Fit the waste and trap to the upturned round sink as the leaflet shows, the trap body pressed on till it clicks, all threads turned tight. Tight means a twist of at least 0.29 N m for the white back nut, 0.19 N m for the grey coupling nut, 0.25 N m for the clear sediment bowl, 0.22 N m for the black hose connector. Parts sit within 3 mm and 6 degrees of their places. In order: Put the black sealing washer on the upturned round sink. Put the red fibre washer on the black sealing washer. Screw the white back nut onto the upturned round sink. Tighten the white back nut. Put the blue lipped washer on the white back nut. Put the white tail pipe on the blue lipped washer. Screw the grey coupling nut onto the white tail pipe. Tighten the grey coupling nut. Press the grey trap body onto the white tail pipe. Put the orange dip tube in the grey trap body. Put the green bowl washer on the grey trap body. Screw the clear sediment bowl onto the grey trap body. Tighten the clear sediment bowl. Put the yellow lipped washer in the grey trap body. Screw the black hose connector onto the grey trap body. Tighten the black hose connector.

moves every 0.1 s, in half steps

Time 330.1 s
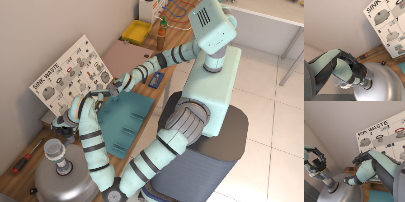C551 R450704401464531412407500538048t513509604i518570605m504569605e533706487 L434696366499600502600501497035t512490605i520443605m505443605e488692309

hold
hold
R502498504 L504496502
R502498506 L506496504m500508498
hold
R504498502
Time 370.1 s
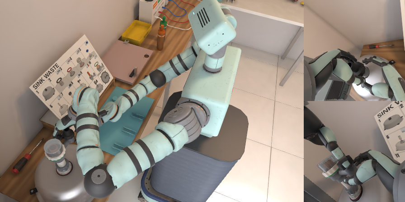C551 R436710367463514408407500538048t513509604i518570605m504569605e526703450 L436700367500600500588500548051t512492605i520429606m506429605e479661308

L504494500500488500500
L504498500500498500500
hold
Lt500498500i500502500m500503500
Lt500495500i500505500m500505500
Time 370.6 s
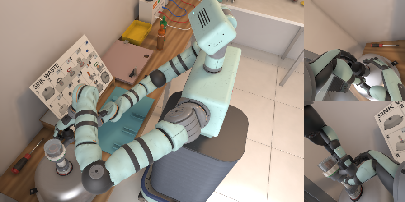C551 R436710367463514408407500538048t513509604i518570605m504569605e526703450 L436700367500600500582500557051t512492605i520429606m506429605e478660309

hold
Lt500496500i500505500m500505500
Lt500496500i500505500m500505500
Lt500496500i500506500m500505500
Lt500496500i500506500m500505500
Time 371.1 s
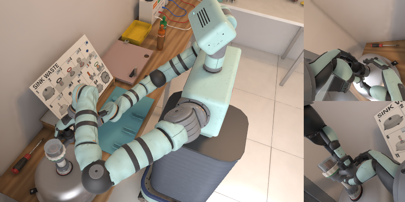C551 R436710367463514408407500538048t513509604i518570605m504569605e526703450 L436700367500600500582500557037t512487605i520437606m506437605e478660309

Li500502499m500502499
Lt501487498i499506499m499505499
Lt502479495i499509498m499508497
L504496502500504500500t502478495i499511498m499509497
L504496502500522500500t502477494i499513497m500512496
L504498502500546500500e523538473
L504498500500566500500i498513497m500512497
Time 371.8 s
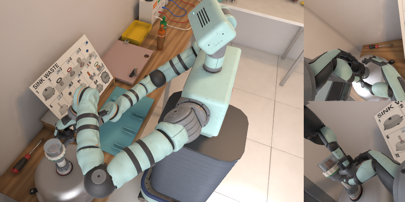C551 R436710367463514408407500538048t513509604i518570605m504569605e526703450 L436700367500600500591500541034t513484604i521438605m505437605e480664306

L504496500500580500500
L504496500502586500500
L504498502502588500500e548522456
L504498502500586502500
L502496502500586502500e529524479
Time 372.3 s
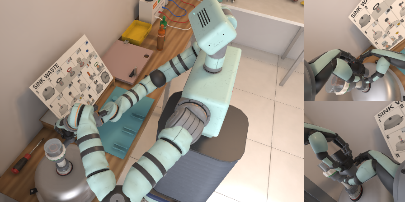C551 R436710367463514408407500538048t513509604i518570605m504569605e526703450 L436700367500600500593499463034t513485605i520438605m505438605e493670294

L502496502500586500500
L502498500502586500500e504530504
L504496500502584500500
L504496502500582500500e481528525
L502496502500572500500
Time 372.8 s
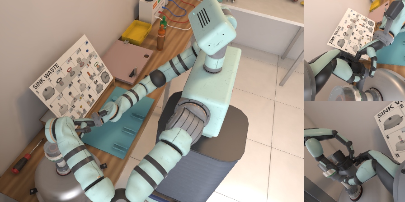C551 R436710367463515408407500538048t513509604i518570605m504569605e526703450 L436700367500600500545500411034t514485605i520438605m505438605e493677296

L502496502500558502500t499478494m501510497
L504496502498546502500
L504496502498536500500t495477494
L504496504500522500500
hold
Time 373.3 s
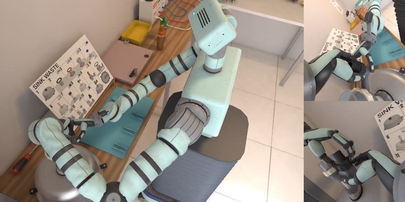C551 R436710367463514408407500538048t513509604i518570605m504569605e526703450 L436700367500600501500501400034t517485605i520438605m505440605e488678301

Lt493477494
hold
L504496502498504500500t492477494m500508497
L504496502498514500500
L502496502498524500500
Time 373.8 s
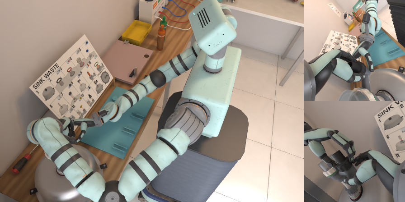C551 R436710367463514408407500538048t513509604i518570605m504569605e526703450 L436700366501600500494500400034t517485605i519438605m505440605e487678302

L502496504500526500500t491477494
L504496504500522502500
L504496502498514502500
L504496502498508500500
hold
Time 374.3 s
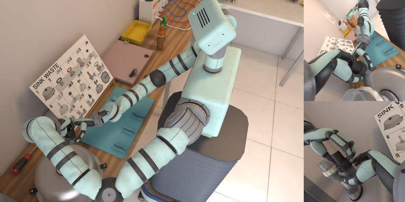C551 R436710367463514408407500538048t513509604i518570605m504569605e526703450 L436701367500600500481500402033t510485604i520438605m505441604e485678304

hold
Lt503486497i499511498m501504499
Lt505484497i499512498m500505499
L504494502t507482496i499513497m500506499
Lt507479495i498514497m500507498
Lt506485497i498511498m500503499
Lt506485497
Lt507485497
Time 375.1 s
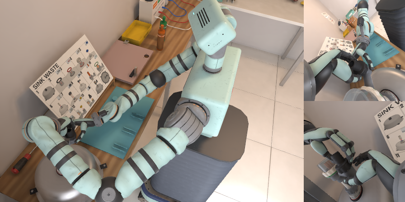C551 R436710367463514408407500538048t513509604i518570605m504569605e526703450 L436700367500600500480500402029t507483604i521438606m506443605e485677304

hold
L506494502500506500500t508482496i498513497m500504499
L506494502500518500500t508480495i498514496m499505498
L504496502500524500500t508478494i498515496m499506498
L504496502500524500500
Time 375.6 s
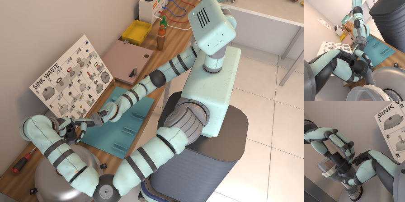C551 R436710367463514408407500538049t513508604i518570605m504569605e526703450 L436700367501600500467500406029t510483604i520438606m505444604e483677306

Rt500502500 L504494500500516502500m500504499
L506494500500508502500
Rt500503500
L504496502
Rt500504500
Rt500505500 Lt502489498i499508499m500502500
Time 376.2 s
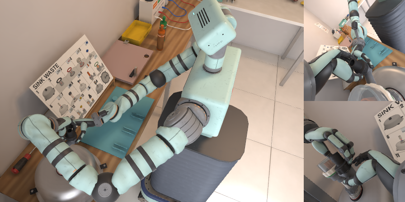C551 R436710367463514408407500538050t513507604i518570605m504569605e526703450 L436700367500600500462500407029t512483604i520438606m505445604e482676307

L504496502498498500500t500501500i500501500m500501500
Rt500505500 L504496500498494500500i500499500m500499500
Rt500505500 L504496500500490500500t500501500i500498500m500498500
L504496500500478500500t500501500i500498500m500497500
Rt500505500 L504496500500460500500t501502500i500497500m500497500
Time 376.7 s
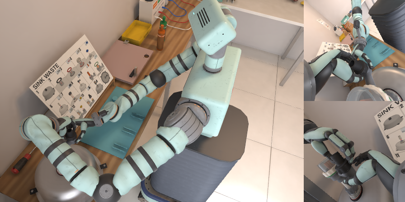C551 R436710367463514408407500538049t513508605i518570605m504569605e526703450 L436700367500600500471500404034t511486604i520436606m505442605e484677306

L504496500500442500500t501507500i500493500m500488500e530512469
L504498502500424500500t502508500m500485500
L504498502500414500500m500488500
Rt500499500 L504496502500412502500t501502500i500499499m500496500e536486462
Rt500497500 L502496502500412502500t500499500
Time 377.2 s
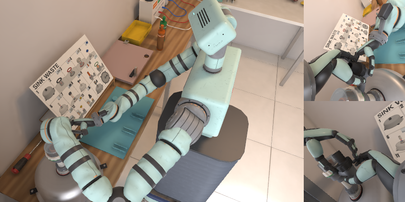C551 R436710367463514408407500538045t513512605i518570605m504569605e526703450 L436701367501600499534499406053t513494605i520429606m505428605e493676295

L502496502502414502500e515474481
L504496502500414500500
L504496502500412500500e488474505
L502496502500410502500
L502496502500410502500
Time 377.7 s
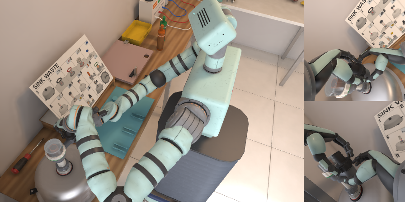C551 R436710367463514408407500538048t513509605i518570605m504569605e526703450 L436700367500600499596499471051t513492605i520429605m505429605e492668295

L502496502500418500500
L502496502500428500500
L502496502500448500500
hold
L504496500500496500500
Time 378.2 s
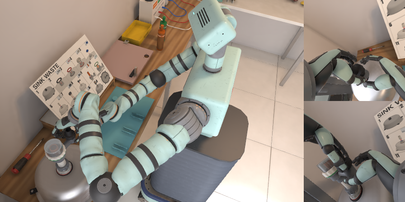C551 R436710367463514408407500538048t513509605i518570605m504569605e526703450 L436700367500600500597500525051t513492605i520429605m505429605e484665302

hold
hold
Lt500495500i500506500m500505500
hold
hold
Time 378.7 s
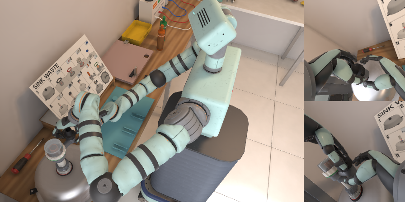C551 R436710367463514408407500538048t513509605i518570605m504569605e526703450 L436700367500600500597500525046t513491605i521432605m505431605e484665302

Lt500496500i499505500m500505500
Lt500501500i500505500
Lm500504500
Li500504500m500504500
Li500504500m500504500
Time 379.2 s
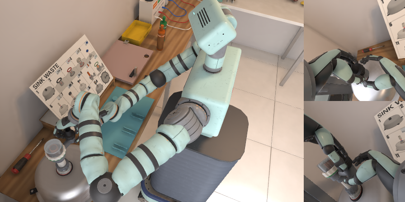C551 R436710367463514408407500538048t513509605i518570605m504569605e526703450 L436700367500600500597500525039t513490605i520440605m505438605e484665302

Li500504500m500504500
Li500504500m500499500
Lt500491499i499502499m500502499
Lt501482498i499505499m500506498
Lt501479496i499507498m500509497
Lt501485498i499506499m500507498
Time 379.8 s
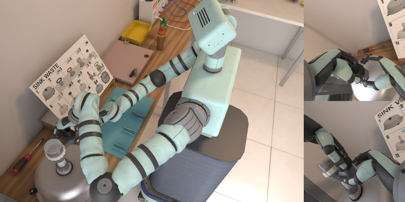C551 R436710367463514408407500538048t513509605i518570605m504569605e526703450 L436700367500600500597500525034t513487604i520442605m505439605e484665302

Lt501484497i499509498m500509498
L504496500500504500500
Lm500510498
Lt501483497
Lt501482497
Lm500510497
Lt501481497
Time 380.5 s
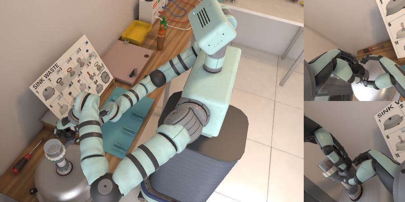C551 R436710367463514408407500538048t513509605i518570605m504569605e526703450 L436700367500600500597500523034t513487604i521442605m505440605e484665302

L502496502500508500500t501480496i498509498
L502496502500520500500
L504496500500526500500e515514487
L504496500500524500500t500477495i499511497m500511496
L502496502500516502500t498477495
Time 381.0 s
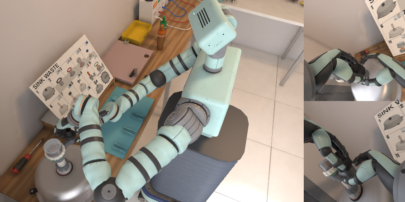C551 R436710367463515408407500538048t513509605i518570605m504569605e526703450 L436700367501600500600499507034t516488605i520442605m505440605e487667299

hold
L502496504500502500500t495477495i499510497
hold
hold
hold
Lt497482497i499506499m500508498
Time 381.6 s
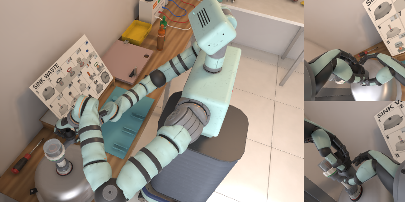C551 R436710367463514408407500538048t513509605i518570605m504569605e526703450 L436700367500600500600500505033t515488605i520444605m505441605e487667299

Lt499494499i500502499m500503499
Lt500501500i500499500m500499500
Lt500501500i500499500m500499500
Lt500501500i500498500m500498500
Lt500502500i500497500m500497500
Lt499505500i500492500m500493500
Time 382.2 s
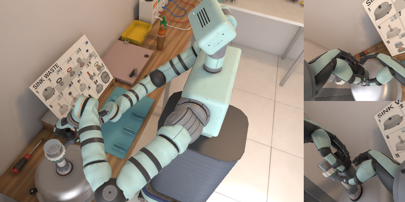C551 R436710367463514408407500538048t513509605i518570605m504569605e526703450 L436700367500600500600500504038t515490605i520441605m505438605e487667299

Lt498507500i500488501m500491500
Lt498504500i500490500
Lt498500500
Lt499497500
hold
L504492500
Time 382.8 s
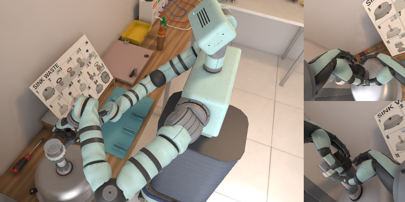C551 R436710367463514408407500538048t513509605i518570605m504569605e526703450 L436700367500600500600500504052t513494605i520429605m505429605e487667299

L504478500
L504462502
L504448502
L502444502
L502462502
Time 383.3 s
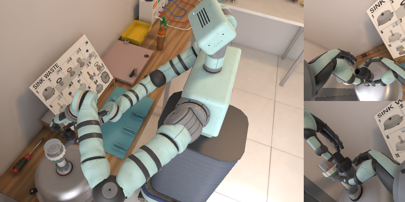C551 R436710367463514408407500538048t513509605i518570605m504569605e526703450 L436690367500600500600500504051t513493605i520429605m505429605e486661299

hold
L502496500
hold
hold
L504496502
R502496502
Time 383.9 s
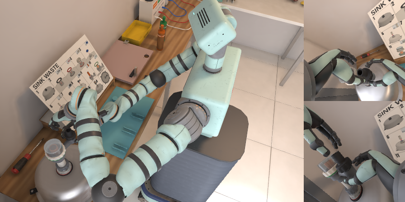C551 R436710367463514408407500538048t513509605i518570605m504569605e526703450 L436689367500600500600500504051t513493605i520429605m505429605e486660299

R500496504
R498496504e492488500
R496496504e490486501
R496496504e492488500
R496498504e492490500
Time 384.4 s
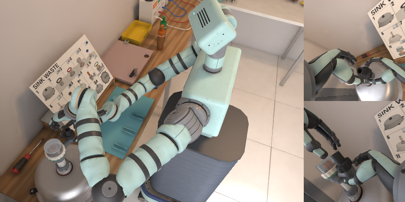C551 R434710367463514408407500538048t513509605i518570605m504569605e525701450 L436689367500600500600500504051t513493605i520429605m505429605e486660299

R496496506e492490500
R496496506e492490500
Re494490498
R502496502
hold
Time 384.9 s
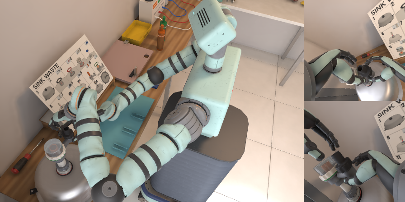C551 R433710368463514408407500538048t513509605i518570605m504569605e523699451 L436689367500600500600500504051t513493605i520429605m505429605e486660299

hold
hold
hold
R504494502
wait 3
R502496500
R500496498
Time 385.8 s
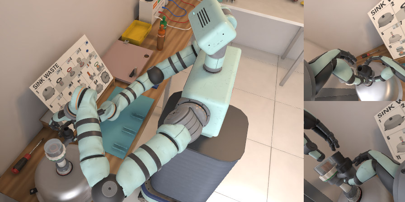C551 R433710368463514408407500538048t513509605i518570605m504569605e523699451 L436689367500600500600500504051t513493605i520429605m505429605e486660299

Re496492496
hold
hold
hold
R502496500
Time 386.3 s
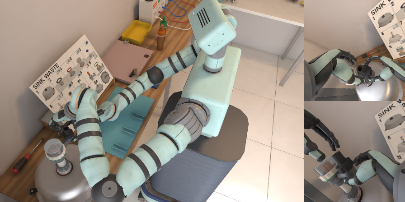C551 R433709368463514408407500538048t513509605i518570605m504569605e523698450 L436689367500600500600500504051t513493605i520429605m505429605e486660299

R500496500
Re494492496
hold
hold
hold
R506496502t500505500i500495500m500495500 L502502502t500499500
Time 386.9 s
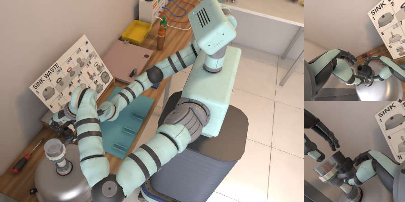C551 R432710368463514408407500538048t513509605i518570605m504569605e522698450 L436689367500600500600500504051t513493605i520429605m505429605e486660299

R510496503 L498510504
R510496503t500505500i500495500m500495500 L498518506
R508496502t500501500i500495500m500495500e496496506 L500522506
R510496503t500499500i500495500m500495500 L500524504
R510496503i500495500m500495500 L502524502
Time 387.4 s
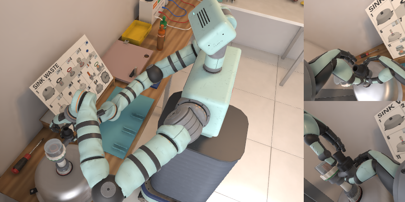C551 R434710368462514408407500538037t513513605i517562605m504562605e522698452 L435695368500600500600500504050t513492605i520429605m505429605e486664300

R510494503i500495500m500495500 L504522500
R510494501i500495500m500495500 L504518500
R508496500i500495500m500495500 L504512500
Ri500495500m500495500 L502506502
Ri500495500m500494500
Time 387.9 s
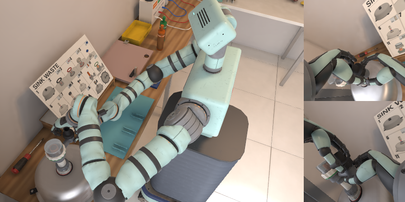C551 R435709368462514408407500538031t513512605i517555605m504555606e522699453 L435700368500600500600500504050t513492605i520429605m505429605e486667300

Ri500494500m500494500
Ri500494500m500494500 L504496500
Ri500494500m500500499
Rt501514498i500494497m500496498
Rt502533491i499484492m500491495
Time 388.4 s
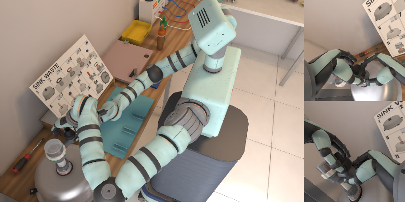C551 R435709368463514408407500538027t513511605i518549606m504551605e522699453 L435700368500600500600500504051t513493605i520429605m505429605e486667300

R502496502t505547481i499475485m500485493
R498496506t505547479i499472484m500484492
R496496508t506547478i499470483m501482492
R493498510
Rt506547477
